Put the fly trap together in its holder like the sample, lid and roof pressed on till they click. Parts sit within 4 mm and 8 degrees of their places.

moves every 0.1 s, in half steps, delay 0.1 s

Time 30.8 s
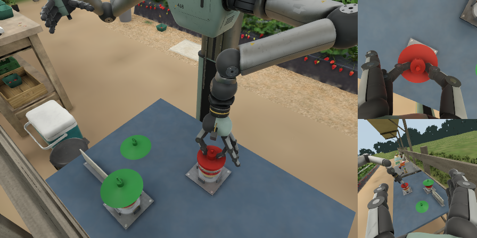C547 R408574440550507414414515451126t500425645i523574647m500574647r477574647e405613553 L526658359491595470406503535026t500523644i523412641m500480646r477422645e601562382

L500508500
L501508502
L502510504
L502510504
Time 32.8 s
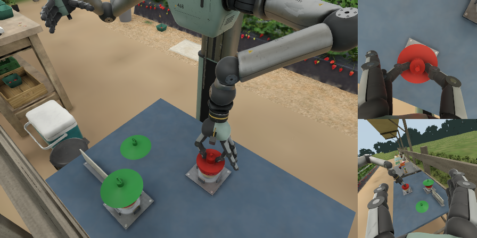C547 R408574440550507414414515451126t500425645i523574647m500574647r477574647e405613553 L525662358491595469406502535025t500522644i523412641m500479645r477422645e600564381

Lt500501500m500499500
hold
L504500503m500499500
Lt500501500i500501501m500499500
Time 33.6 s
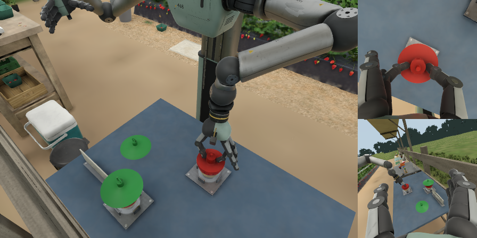C547 R408574440550507414414515451126t500425645i523574647m500574647r477574647e405613553 L526662358491595470406502535034t500526644i523413642m500475646r477422645e600564381

L501472502
L497448504t500503500i500495497m500498500r500493497
L483446511500502500500t500502501i500490493m500497501r500485492
L466458518i500485489r500484490
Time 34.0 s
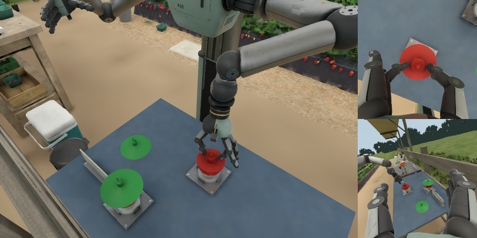C547 R408574440550507414414515451126t500425645i523574647m500574647r477574647e405613553 L526657358491595470406502535037t500529644i523415643m500474646r477421644e602562382

L436480529500504500500t500501501i500489492r500485490
L412500539500508500500i500493495m500499500r500489492e401478471
L402510545500510500500t500501500i500496497m500499500e387480473
L401514547500510500500i500496496r500496496
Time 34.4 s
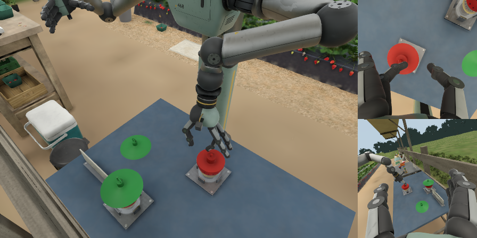C547 R408574440550507414414515451126t500425645i523574647m500574647r477574647e405612553 L513652364490595471408502539041t500531645i523403634m500472647r477402633e589558377

L405520547500510500500i500495496r500497498
L404520546500512500500
L404522546500512500500
L406524545500512500500i500496496
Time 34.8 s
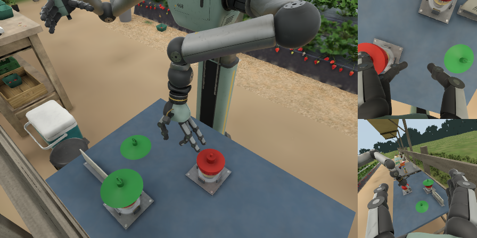C547 R408574440550507414414515451126t500425645i523574647m500574647r477574647e405612554 L491656374488595471411503546042t500531645i523401632m500471647r477398629e564557375

L406528545501510502500i500497497e396514516
L406530545499510503500
L410532543498508501500i500497497
L415534540500506500500
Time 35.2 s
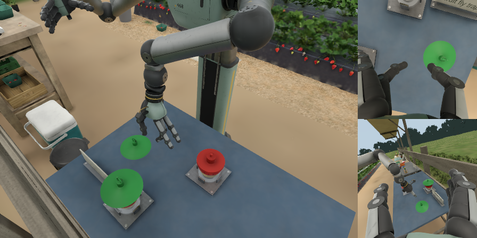C547 R408574440550507414414515451126t500425645i523574647m500574647r477574647e405612554 L470663384486595472415503553043t500531645i523400631m500471647r477397629e541560378

L434534533
L455530521
L481518510
hold
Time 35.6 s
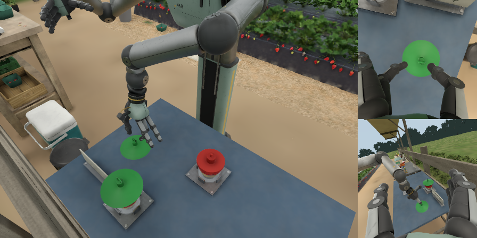C547 R408574440550507414414515451126t500425645i523574647m500574647r477574647e405612554 L454670391486595473417503555043t500531645i523400631m500471647r477397629e525566384

L504498500
hold
hold
hold
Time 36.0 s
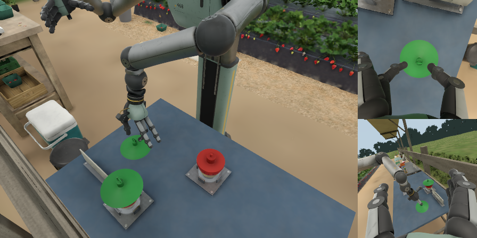C547 R408574440550507414414515451126t500425645i523574647m500574647r477574647e405612554 L454671391485595473417503555043t500531645i523400631m500471647r477397629e524567384

L502498499
L503498496
hold
L504498500
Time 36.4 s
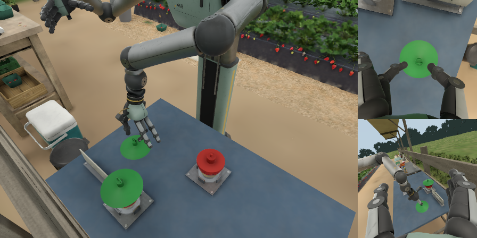C547 R408574440550507414414515451126t500425645i523574647m500574647r477574647e405612554 L454671391485595473417503555043t500531645i523400631m500471647r477397629e524567384

hold
hold
L501514502i500498498m500501500
L497528504t500496500i500499499m500507499r500502501
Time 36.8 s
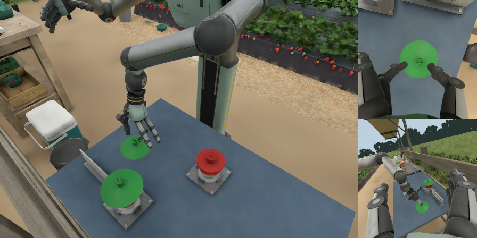C547 R408574440550507414414515451126t500425645i523574647m500574647r477574647e405612554 L454671391485595473417503555043t500531645i523400631m500471647r477397629e524567384

L499536503t500499500i500498498m500501500r500500499
L501536502t500496500i500497497m500504500r500499499
L503528501t500496500m500502500r500498499
L503518501t500496500m500505500
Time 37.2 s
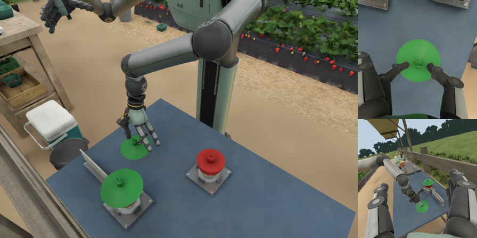C547 R408574440550507414414515451126t500425645i523574647m500574647r477574647e405612554 L453678391485595473417503555038t500530645i523401632m500474646r477398629e522572385

L503508501t500496500m500505500
L503504501t500496500
Lt500496500m500504500
Lt500496500m500504500
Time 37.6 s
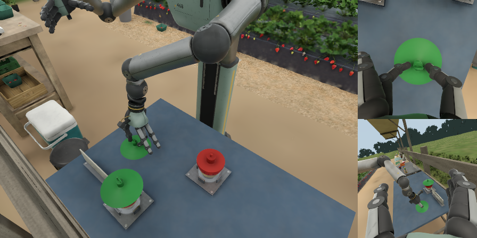C547 R408574440550507414414515451126t500425645i523574647m500574647r477574647e405612554 L453681391485595473417503555028t500525645i523401632m500479646r477397629e522573386

Lt500496500m500504500
Lt500496500m500504500
Lt500496500m500505500
Lt500496500
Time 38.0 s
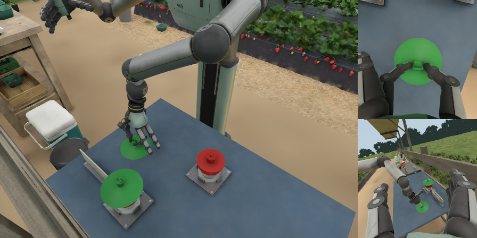C547 R408574440550507414414515451126t500425645i523574647m500574647r477574647e405612554 L453681391485595473417503555019t500521645i523401632m500484647r477397629e522573386

Lt500497499i500497497m500505498
Lt500492497i500499499m500514494r500503503
Lt500486494i500503502m500522489r500506505
Lt500485494i500505504m500522489r500508506
L504496500t500485494i500506504m500523490r500507505
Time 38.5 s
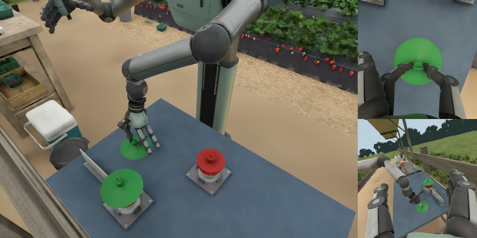C547 R408574440550507414414515451126t500425645i523574647m500574647r477574647e405612554 L453681391485595473417503555015t500519644i523405635m500486646r477401632e522573386

L516480496i500504503r500506505
L530464489m500522490r500507504
L551450478r500507504
L572446469500502500500i500500499r500507504
